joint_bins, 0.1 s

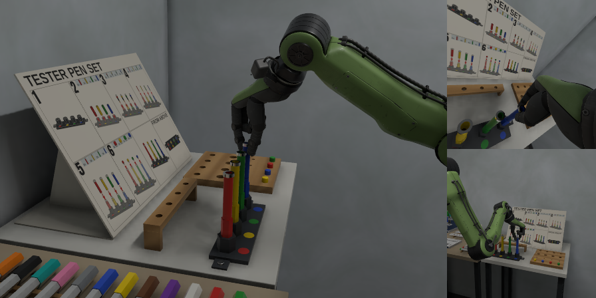R joints 3 25 122 -95 43, 460 -312 983, 3 -1 -100, 80 -61 3, 1, tips 14 35 125, 17 59 126, 6 44 71, -10 41 64. Torso joints 812. Camera 269 366 1208, 31 -90 -31, -94 -34 3

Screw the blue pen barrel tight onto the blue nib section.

128 128 128 128 128 4 127 124 129 127 133 129 128 128 128 128 128 128 128
